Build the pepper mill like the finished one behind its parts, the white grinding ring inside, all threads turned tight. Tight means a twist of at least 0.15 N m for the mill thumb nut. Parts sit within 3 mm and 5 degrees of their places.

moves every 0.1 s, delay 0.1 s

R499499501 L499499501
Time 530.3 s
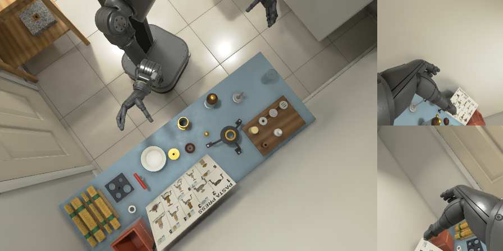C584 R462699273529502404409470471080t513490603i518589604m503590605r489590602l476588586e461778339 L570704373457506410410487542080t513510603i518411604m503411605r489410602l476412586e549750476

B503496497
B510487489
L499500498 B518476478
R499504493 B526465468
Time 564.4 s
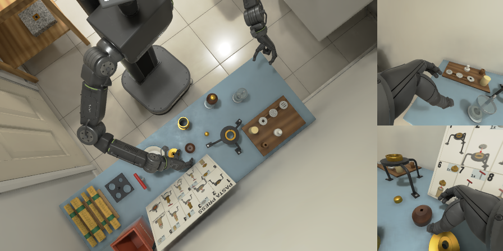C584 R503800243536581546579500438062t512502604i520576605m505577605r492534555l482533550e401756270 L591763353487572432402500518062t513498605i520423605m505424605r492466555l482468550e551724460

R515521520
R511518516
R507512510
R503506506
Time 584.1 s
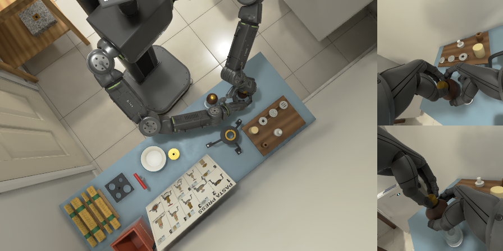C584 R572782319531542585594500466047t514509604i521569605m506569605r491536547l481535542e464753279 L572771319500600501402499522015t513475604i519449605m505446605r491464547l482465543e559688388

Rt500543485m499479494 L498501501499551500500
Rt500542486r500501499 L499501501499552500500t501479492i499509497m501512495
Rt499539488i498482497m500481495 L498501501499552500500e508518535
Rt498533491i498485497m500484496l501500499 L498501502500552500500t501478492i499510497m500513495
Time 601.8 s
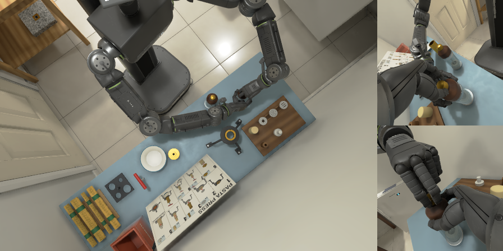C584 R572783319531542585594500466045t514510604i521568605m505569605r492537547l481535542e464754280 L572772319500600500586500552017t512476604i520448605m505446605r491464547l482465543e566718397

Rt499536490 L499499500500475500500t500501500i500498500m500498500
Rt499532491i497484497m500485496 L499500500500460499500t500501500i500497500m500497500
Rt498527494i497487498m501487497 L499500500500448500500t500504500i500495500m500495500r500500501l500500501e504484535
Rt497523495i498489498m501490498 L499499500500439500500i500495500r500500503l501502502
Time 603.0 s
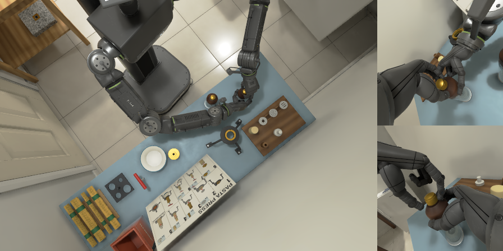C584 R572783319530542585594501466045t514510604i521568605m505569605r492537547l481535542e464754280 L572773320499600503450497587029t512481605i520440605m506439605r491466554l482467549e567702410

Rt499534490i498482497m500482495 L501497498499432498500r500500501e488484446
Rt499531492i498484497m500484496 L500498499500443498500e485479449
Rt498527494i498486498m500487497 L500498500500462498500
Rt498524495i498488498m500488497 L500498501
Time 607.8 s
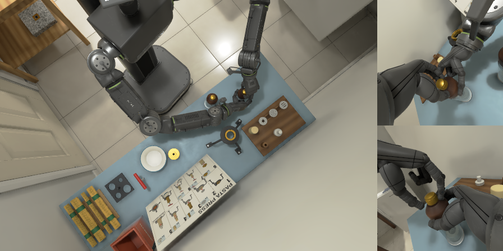C584 R572783319530542585594501466045t514510604i520568605m506568605r492537547l481535542e464754280 L572773319499600502452497588029t513481605i521440606m506439605r492466552l482467547e567702411

L501497498498432498500l500500501e493496454
L500498499499432498500r500500501l500500501e486484443
L500498499500441498500l500500501e482478445
L500497500500460498500l501500502
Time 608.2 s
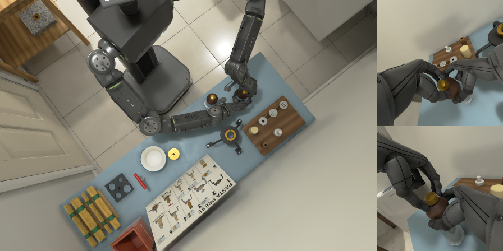C584 R572783319530542585594501466045t514511604i520568605m506568605r492537547l481535542e464754280 L572772319498600500406498534029t513481605i521440606m506439605r492466555l482467548e565701399

Li499499500
R499500501
L500499501501497499500
hold
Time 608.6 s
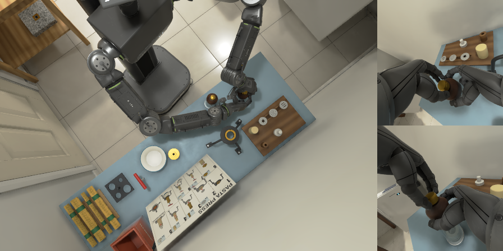C584 R572783319530542585594501466045t514511604i520568605m506568605r492537547l481535542e464754280 L572772319500600499400500509029t513481605i520440606m506439605r492466555l482467550e562696390

hold
hold
L498500500500501500500t500495500i500506500m500505500e498496497
L498500499500502500500e497494496
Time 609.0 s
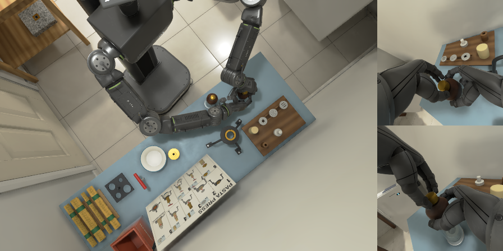C584 R572783319530542585594501466045t514510604i520568605m506568605r492537547l481535542e464754280 L573772319500600500400500508029t513481605i520440606m506440605r492466555l482467550e561696389

L498499499500504500500t500495500i500507500m500505500
L498499499500506500500t500498499i500502499m500501499
L499499500500512500500t501491497i500504498m500503498r500500499l500500499
L499500500500519500500t502485495i499507497m499506497r500500497l500500498
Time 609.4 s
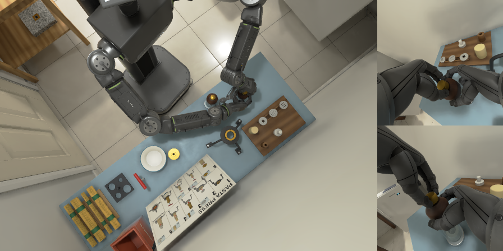C584 R572783319530542585594501466045t514511604i520568605m506568605r492537547l481535542e464754280 L572772318500600500401500513020t512478604i520446605m505444605r492466555l482467550e561695389

L499499501500534500500t501488496i499506498m500505498
L499499501500547501500t501487496i499506498m500505498l500500498
L499499501500559501500t500486496i499507498m500506498r500500498l500500498e514515548
Rt498525495i499487499m499488498 L499499501499565500500t500484495i499508498m500507498r500500498
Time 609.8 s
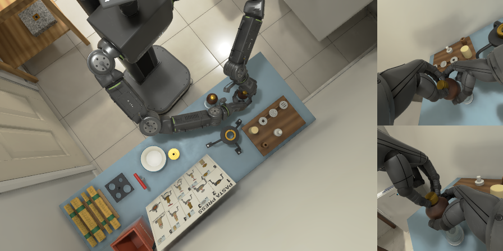C584 R572783319530542585594501466044t514511604i520568605m506568605r492537547l481535542e464754280 L572772318499600501412499548017t513476604i519447605m505446604r492466552l482467547e563695395

L498499501499566500500t501481494r500500498l500499498e509518541
L498499501499564500500i499509497m500508497r500500498
L499499500498562500500r500500498l500499498
L500499499498559500500t501482494r500500498
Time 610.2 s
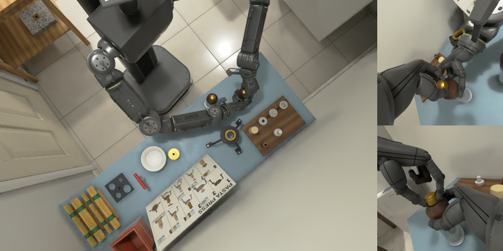C584 R572783319530542585594501466044t514510604i520568605m505567606r492537547l481535542e464754280 L571772319499600503465497593016t513475604i520447605m506445604r492466550l482466545e566699408

Rt497523496i499489499m500490498 L500499499497559501500
Rt497522496m500491498 L500499499497562501500
Rt497521496 L499499500498567502500t501481493r499499499l500499499e502540476
L498499500498570502500
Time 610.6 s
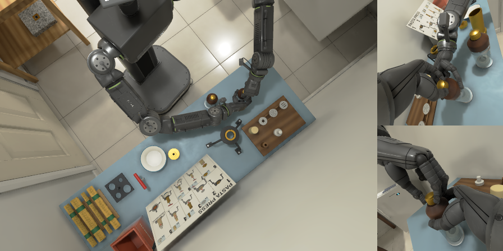C584 R572783319531542585594501466044t514511604i520568606m505568606r492537547l481535542e464754280 L572772319501600503528497596016t513475604i520447605m506446604r492466548l482466544e567708411

Rt497522496m500489497 L497498500498567503500
Rt498523495i499487498 L497498500498549503500e494514459
Rt498524495m500488497 Lt500482493r500499499
Rt498525495 L497498500499513501500
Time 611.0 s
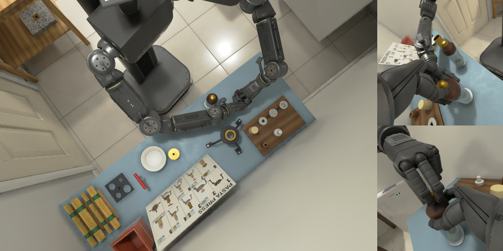C584 R572783319530542585594501466044t514511604i521568605m505567605r492537547l481535542e464754280 L572772319500600500580500560016t513475604i520447605m506446604r491466548l482465543e567717399

Rm500489497
Rt497524495
Rt497523496i499489499m500490498
hold
Rt497522496m500491498 L498499500500499500500t500487496i499506498m499506498r500499500
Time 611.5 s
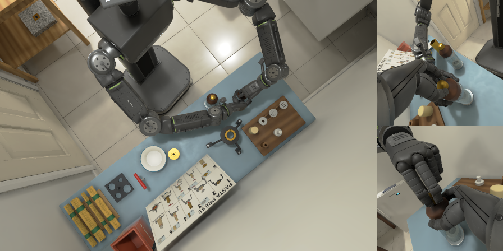C584 R572783319530542585594501466044t514511604i521568605m505567605r492537547l481535542e463754280 L572772318500600500584500554016t513475604i520447605m506446604r491465547l482465543e566717397

L498499500500498500500t500496499i500502499m500502499r500499500
L498499500500494500500t500501500i500499500m500499500r500501500
Rt498524495i498489498m500490498 L499499500500484500500t500501500i500498500m500498500r500501500
L499499500500472500500t500501500i500497500m500498500
Rt498525495i498488499 L499500500500456499500t500501500i500497500m500497500e504488534
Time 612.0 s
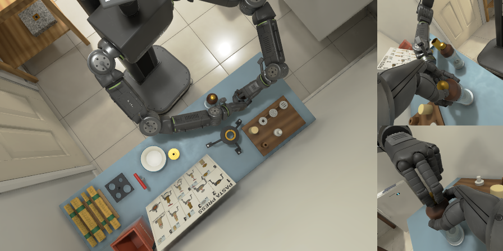C584 R572783319530542585594501466044t513511604i521568605m505567605r492537547l481535542e464754280 L572772318500600500581500559020t513478604i520446605m506445604r492465547l482465543e566717398

Rt498525494i499487498m500489497e502499501 L499499500500445500500t500502500i500497500
L499499500500439500500
L498498500499438500500i500498500m500499500r500500502l500501501
L497498500498440501500t500501500i500498500m500499500r500501505l500502504
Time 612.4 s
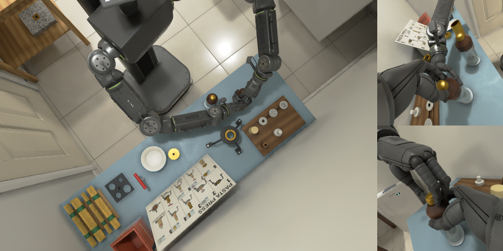C584 R572783319530542585594501466044t514511604i521568605m505567605r492537547l481535542e464753279 L572772318501600502540498592025t513480604i520443605m506442604r492465547l482465543e568711408

Rt498523495 L496498500498443501500i500498501m500499501r500501504l500501503e496471501
R498500500 L497498500498442501500m500499501l501501504e498489497
Rt498522496i498488499m500490498 L499498499498439500500t500501501r500500502l501501503
L501497498498434499500
